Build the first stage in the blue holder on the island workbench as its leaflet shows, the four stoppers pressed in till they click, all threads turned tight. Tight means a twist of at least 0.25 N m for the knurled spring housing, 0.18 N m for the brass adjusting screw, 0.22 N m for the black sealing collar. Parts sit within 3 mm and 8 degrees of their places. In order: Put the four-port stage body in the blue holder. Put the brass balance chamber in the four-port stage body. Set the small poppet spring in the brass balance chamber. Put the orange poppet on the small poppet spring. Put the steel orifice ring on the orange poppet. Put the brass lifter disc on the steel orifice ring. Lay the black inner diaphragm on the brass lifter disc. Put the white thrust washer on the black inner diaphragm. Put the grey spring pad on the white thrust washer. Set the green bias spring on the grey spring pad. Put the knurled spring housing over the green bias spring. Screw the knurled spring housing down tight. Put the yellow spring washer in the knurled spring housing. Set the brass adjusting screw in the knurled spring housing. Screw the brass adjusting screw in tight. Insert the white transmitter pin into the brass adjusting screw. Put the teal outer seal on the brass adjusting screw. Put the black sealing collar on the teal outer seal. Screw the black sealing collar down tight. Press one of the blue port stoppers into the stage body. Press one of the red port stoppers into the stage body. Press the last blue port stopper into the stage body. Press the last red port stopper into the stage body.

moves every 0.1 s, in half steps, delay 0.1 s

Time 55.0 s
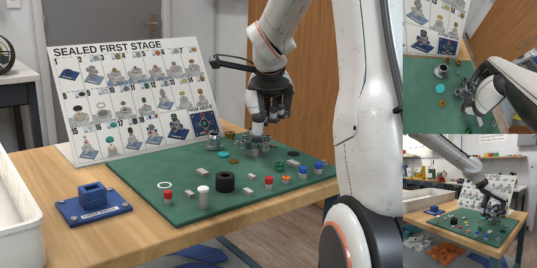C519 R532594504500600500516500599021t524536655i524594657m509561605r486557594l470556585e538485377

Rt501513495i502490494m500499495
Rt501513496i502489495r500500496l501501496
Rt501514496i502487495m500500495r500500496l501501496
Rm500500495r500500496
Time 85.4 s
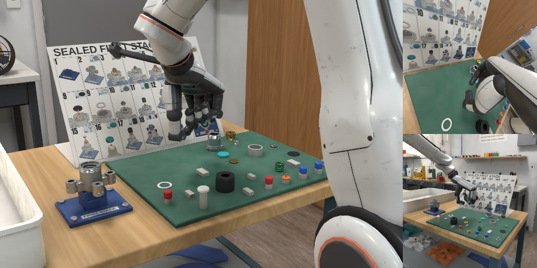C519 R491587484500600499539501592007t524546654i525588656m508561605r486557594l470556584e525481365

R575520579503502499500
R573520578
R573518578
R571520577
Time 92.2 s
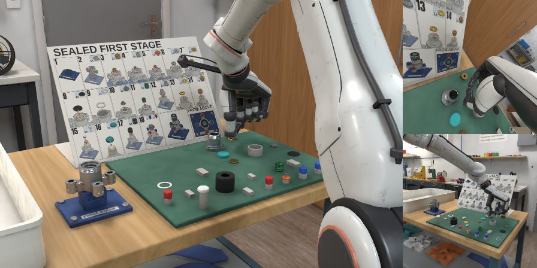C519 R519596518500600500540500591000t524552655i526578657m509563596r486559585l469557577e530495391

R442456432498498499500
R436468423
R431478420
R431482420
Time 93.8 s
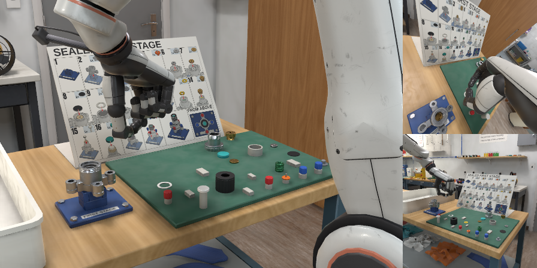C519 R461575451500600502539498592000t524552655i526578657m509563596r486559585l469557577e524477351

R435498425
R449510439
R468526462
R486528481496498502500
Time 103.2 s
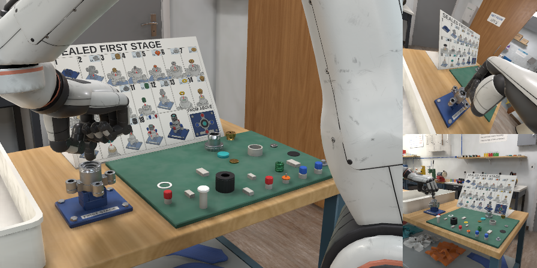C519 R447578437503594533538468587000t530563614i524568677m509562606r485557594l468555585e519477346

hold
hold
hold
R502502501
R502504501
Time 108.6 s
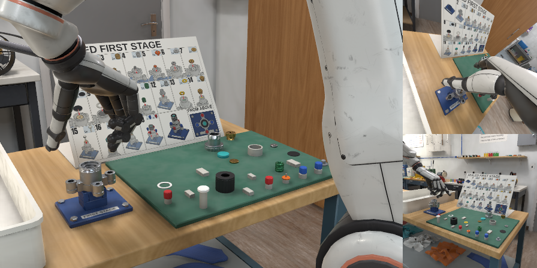C519 R449576438500600500539500592070t609568653i531684657m505635680r477592663l467567627e522477349

Rr500575474l483587481
Rt485515492i500505494m500504496r503522484l497528486
Rt497493507i492481515m499471520r502499501l501504496
Rt493472517i487434534m499406528r503443525l502478514
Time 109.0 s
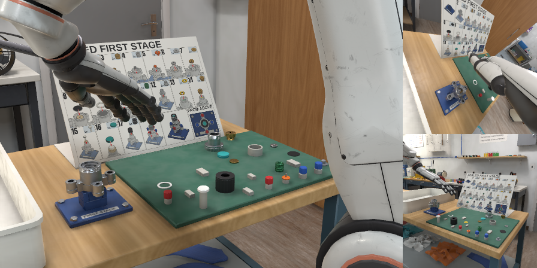C519 R449576437500600500539500592039t585643609i536695648m506712651r475698646l443665629e522477348

Rt476454516i488392529m501364483r508379503l514421511
Rt460441502i496405509m503387442r510374451l523395474
Rt458447489i500451497m499447439r508427427l519421443
Rt473467490i500491498m500485463r503480449l513473447
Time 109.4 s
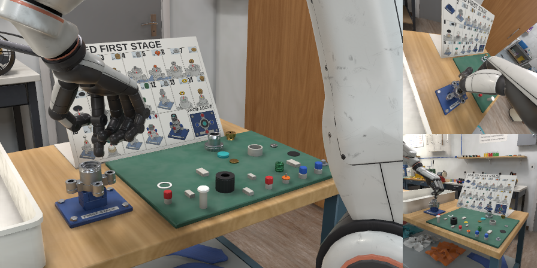C519 R449576437500600500539500592000t545579621i524575679m507564620r485559613l464557609e522477349

Rt488487496i499501500m501498493l504498477
Rt495494498i499499500m501499497r500499494l501500493
R501500498509500501500i499501500m501499497
R500500493526500498500m500500495
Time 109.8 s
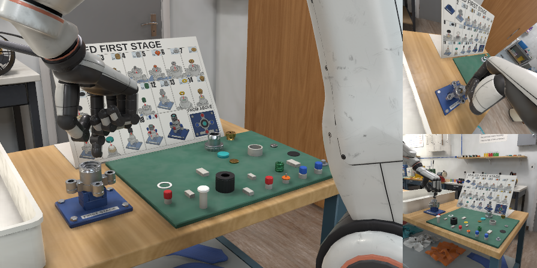C519 R449576438500600501539499592000t531564615i523576679m508562610r486557595l468555585e522477348

R498500489541500496500i501495499m500500497
R496500488547500495500i501496499m500501498
R497502491538500497500
R499502494520500499500
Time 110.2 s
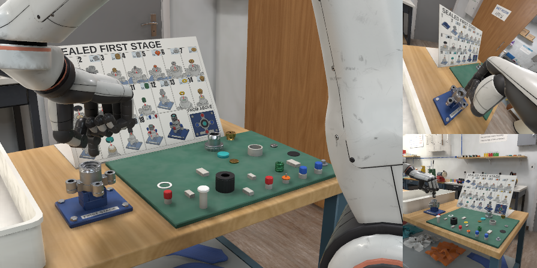C519 R449576437503596529538472588000t530562614i524570677m509562606r486557594l468555585e522477345

hold
hold
hold
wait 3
R496508502
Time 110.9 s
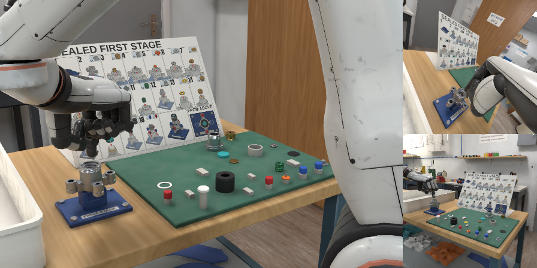C519 R448576437503594534538468587000t530562614i525569677m509562605r486557594l468555585e521477345

R491516503
R493522503
R497522501
hold
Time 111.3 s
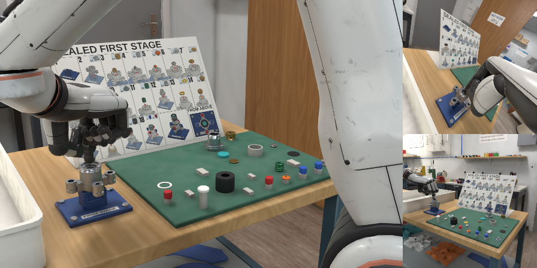C519 R447580438503594534538468587000t530562614i525568677m509562605r486557594l468555585e518478346

R503502499
hold
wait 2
R501500498
hold
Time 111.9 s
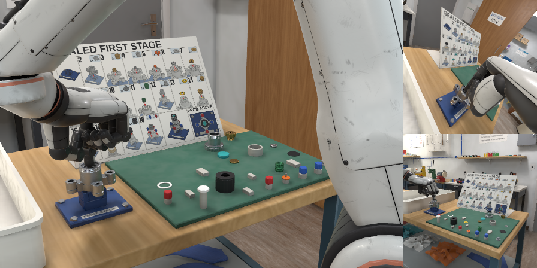C519 R447581438503594534538468587000t530562614i525568677m509562605r486557594l468555585e517478346

R502502501
hold
R503502499
hold
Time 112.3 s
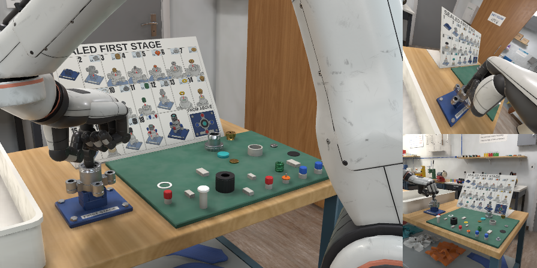C519 R447582438503594534538468587000t530562614i525568677m509562605r486557594l468555585e517478347

hold
R503500499
hold
hold
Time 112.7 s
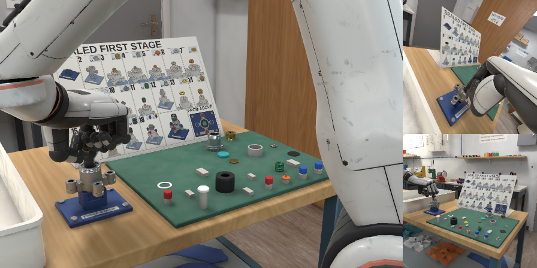C519 R447582438503594534538468587000t530562614i525569677m509562605r486557594l468555585e517478347

R502500501i500499500
hold
hold
hold
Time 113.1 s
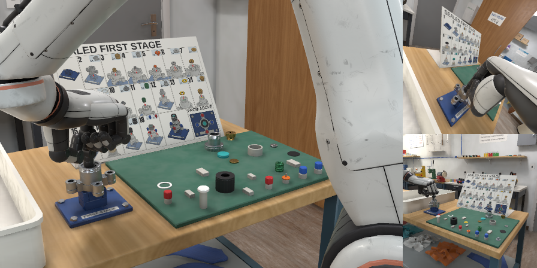C519 R447582438503594534538468587000t530562614i525568677m509562605r486557594l468555585e517478347

R504500498i500499500
hold
R504500498i499500500
R506500499
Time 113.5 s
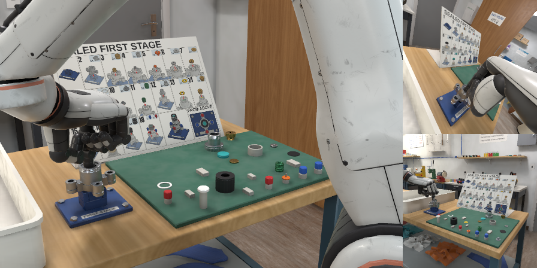C519 R447582437503594534538468587000t530562614i525566676m509562605r486557594l468555585e517478347

hold
R506502499
hold
R506500499i499501500
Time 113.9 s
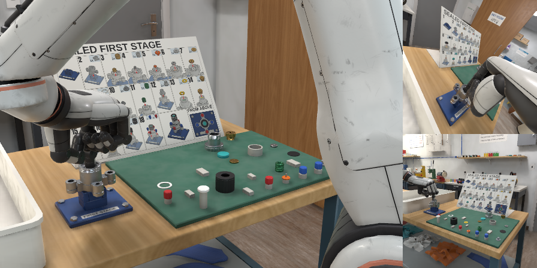C519 R447582437503594534538468587000t530562614i524568677m509562605r486557594l468555585e517478346

hold
R506500499
Ri499503501
Ri499504501
hold
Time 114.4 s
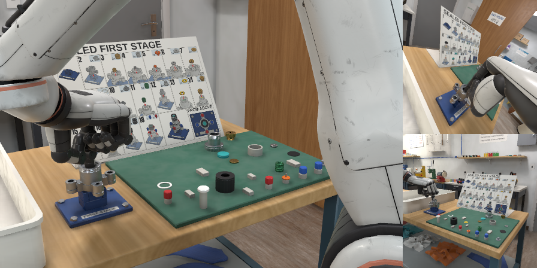C519 R448582437503594534538468587000t530562614i525566676m509562605r486557594l468555585e518478346

Ri499504501
Ri499505502
hold
hold
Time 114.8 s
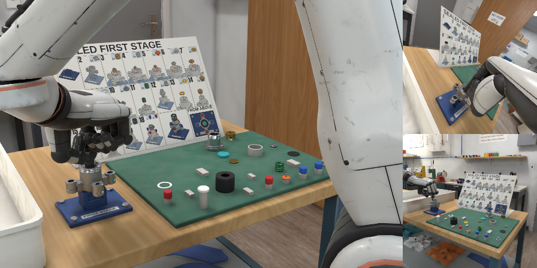C519 R448582437503594534538468587000t530562614i525566676m509562605r486557594l468555585e518478346

Ri499504501
R503498499i499503501
R504494501i499504501
R503492502i499504501
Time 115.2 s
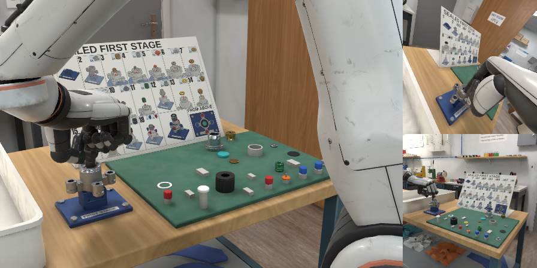C519 R448582437503594534538468587000t530562614i524569677m509562605r486557594l468555585e518478346

R498492506i499501500
R494494508i498506502
R497498505i500499500
Ri500497499
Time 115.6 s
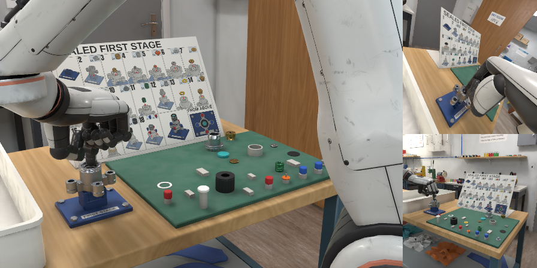C519 R447581438503594534538468587000t530562614i524572678m509562605r486557594l468555585e517478346

R503500499
Ri500498499
hold
Ri500499500
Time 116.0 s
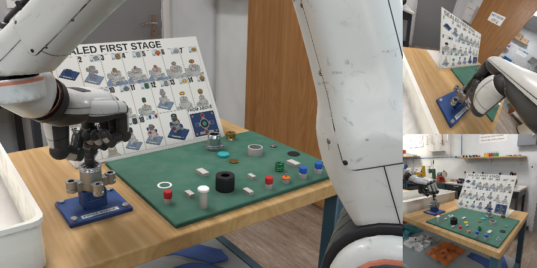C519 R447581438503594534538468587000t530562614i524568677m509562605r486557594l468555585e517478347

Ri500500501
R500500500
R500502500
R503502499
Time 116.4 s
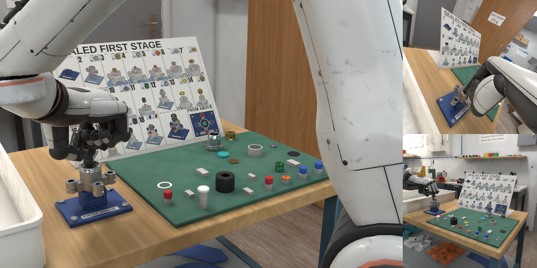C519 R447581438503594534538468587000t530562614i525566676m509562605r486557594l468555585e517478347

R503502499
hold
R503502499
R503502499
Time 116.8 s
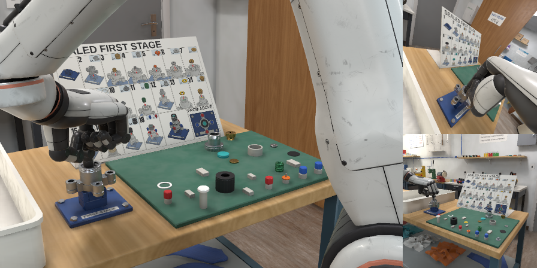C519 R447582438503594534538468587000t530562614i525566676m509562605r486557594l468555585e517478347

R503502499
hold
Ri499503501
hold
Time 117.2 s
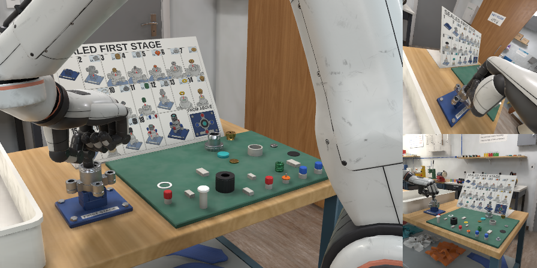C519 R447582438503594534538468587000t530562614i525566676m509562605r486557594l468555585e516478347

hold
Ri499503501
R502502501i499503501
hold
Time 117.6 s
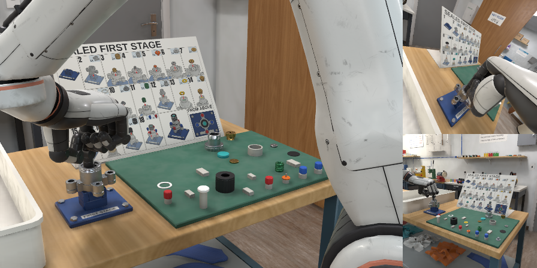C519 R447582438503594534538468587000t530562614i525567676m509562605r486557594l468555585e516478347

Ri499504501
hold
R504502501
Ri499505502
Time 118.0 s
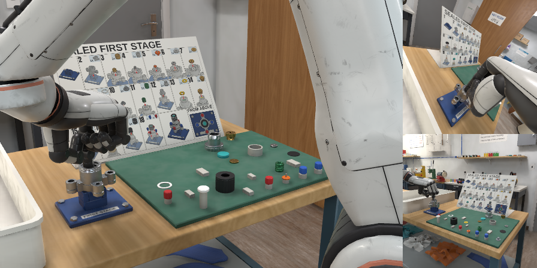C519 R447582438503594534538468587000t530562614i525566676m509562605r486557594l468555585e516478347

Ri499506502
R506502499
R506504499
hold
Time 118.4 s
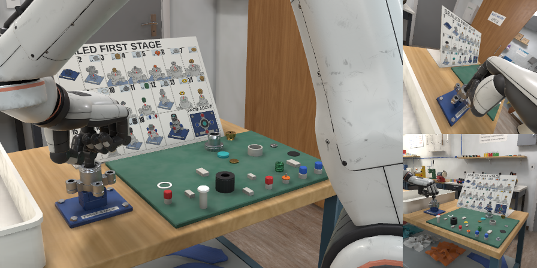C519 R447583438503594534538468587000t530562614i524568677m509562605r486557594l468555585e517478347

R504500501
hold
R506502499
hold
R506502499
Ri499503501
R507502500
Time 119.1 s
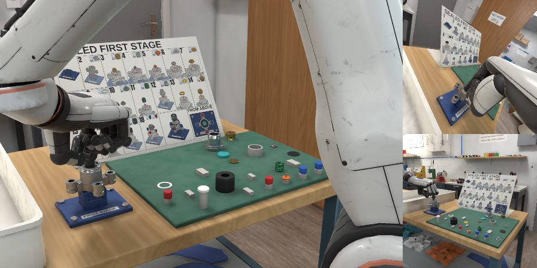C519 R447583437503594534538468587000t530562614i524569677m509562605r486557594l468555585e517478347

hold
R507502500i499503501
hold
R506502499i499503501
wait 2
R504500501i499502501
R502498501
R500496500
R500494500i499503501
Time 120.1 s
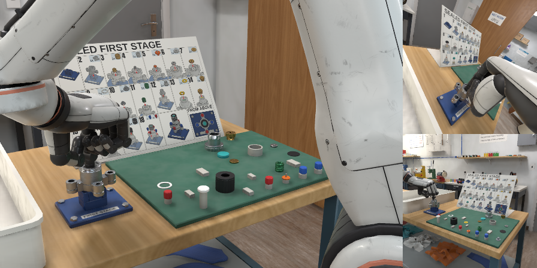C519 R447583437503594534538468587000t530562614i524568677m509562605r486557594l468555585e516478347

R503494499i499503501
hold
Ri500499500
hold
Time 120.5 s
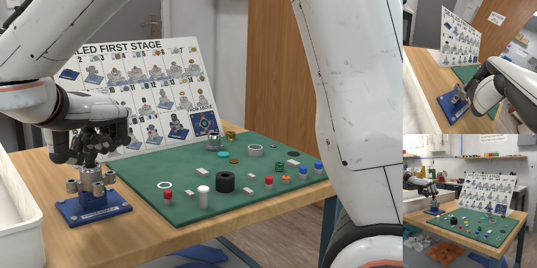C519 R447583437503594534538468587000t530562614i524570678m509562605r486557594l468555585e517478347

R502498501
R502486501
R503474499497500501500i500501500
R508470503484500502500
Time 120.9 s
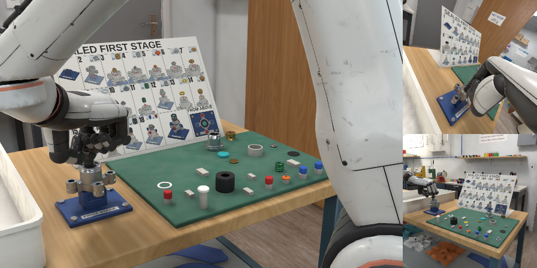C519 R447582438503594534538468587000t530562614i524567677m509562605r486557594l468555585e517478346

R510474507469500503500
R514478512456500504500i500502501
R515482510453498505500t500501500
R510488507469498503500
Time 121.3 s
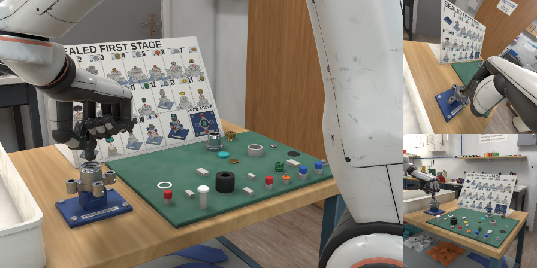C519 R448577438502599514539487591000t530562614i525565676m509562605r486557594l468555585e521477347

Ri499502501
R501498498
hold
R503498499
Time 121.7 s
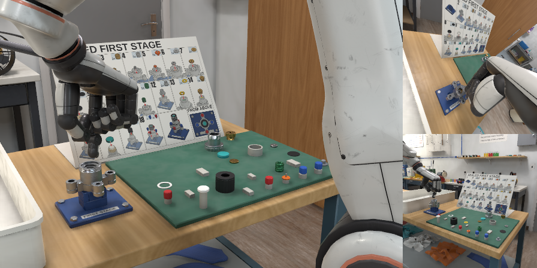C519 R449576438500600500538500592000t530563614i524567677m509562605r486557594l468555585e522477349

Rt499500511i498512503
Rt497490539i496538506l501500500
Rt494458559i497563503
Rt493432548i497561497l501500500
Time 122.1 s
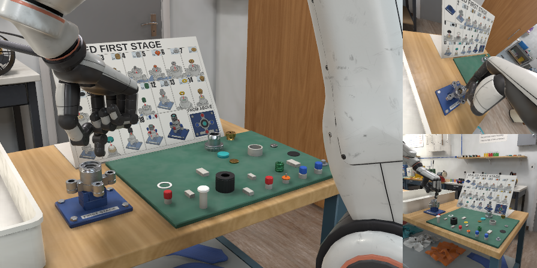C519 R449576438500600500538500592000t528559642i521594682m509562605r486557594l469555585e522477348

Rt495435520i501542493l501500500
Rt498464501
Rt499485497
hold
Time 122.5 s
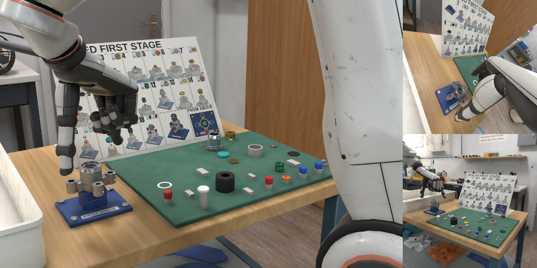C519 R449576438500600500538500592093t522488676i521643678m509562605r486557594l469555585e522477348

hold
hold
Rt500499500
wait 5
R517490504t500509501i500498500
R536484507t500514501i500492500
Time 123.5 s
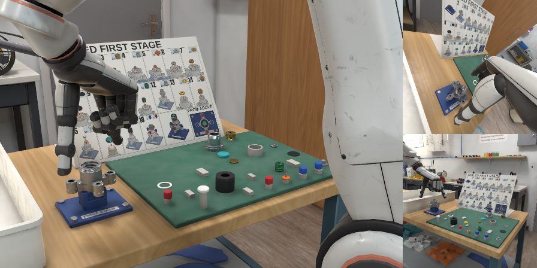C519 R450576438500600500538500592097t521484675i522643678m509562605r486557594l469555585e522477348

R565492515t500515501i500492500
R589508521t500513500i500493498
R601518525t500513500i500492499
R604522524500500500500t500513500i500489500
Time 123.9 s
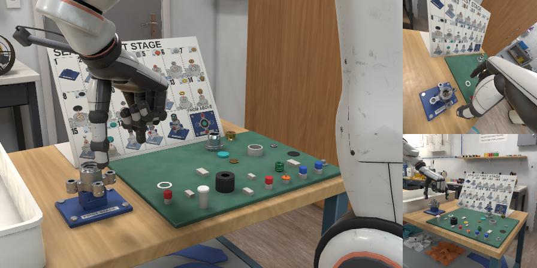C519 R465576442500600500538500593072t521503677i522631678m509562605r486557594l469555585e529475345

R606524525t500513500i500487500
R606522525t500511499i499488500
R606522525501498498500t500509495i499488494
R606522525t500509489i500488485
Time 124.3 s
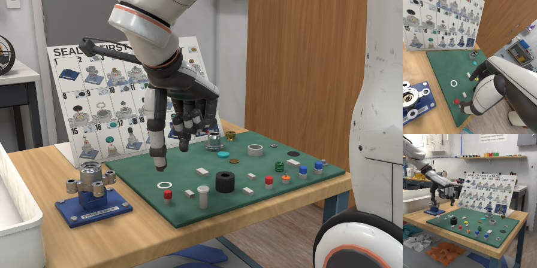C519 R487581447499600499537501593048t521519676i521615678m509562605r486557594l469555585e537474340

R606524525t501509484i502488480
R606524525t500504491i502490486
R605522527504500498500t501504490i502490493
R605522527t502508493i502490498
